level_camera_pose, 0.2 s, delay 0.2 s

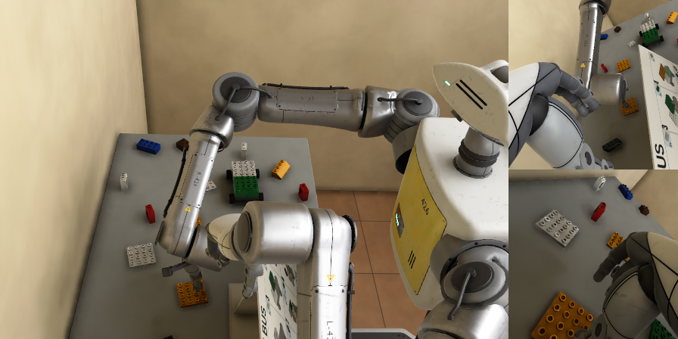R -89 1026 793, 1 100 0, -33 0 94, 44, tips 12 10 132, 16 92 133, 7 47 80, -11 43 71. L 13 706 555, 0 100 0, 48 0 -88, 67, tips 12 -9 134, 25 -92 136, 7 -92 135, -11 -43 71. Base. Camera 1076, 4 66 75, 100 -6 0
R478757448501600500467500594044t500500500i500500500m500500500r500500500 L503677389500600500548500412067t500500500i500500500m500500500r500500500 B500500500

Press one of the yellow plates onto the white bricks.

R479761442500600500474500597044i500499500m500501499r500501500
